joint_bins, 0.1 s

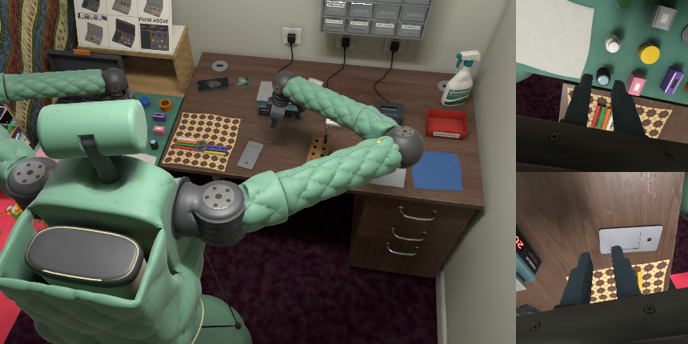R joints 83 58 -97 112 88 -69 -37, 708 -261 321, 0 20 -98, -100 0 0, 23. L joints 88 62 -103 123 80 -78 -28, 624 289 334, 0 0 -100, 100 0 0, 23. Torso joints 695. Base. Camera -483 -491 1673, 57 15 -81, 19 -98 -5

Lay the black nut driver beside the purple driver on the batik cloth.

126 134 132 125 137 131 116 53 128 128 128 128 128 128 128 53 128 128 128 128
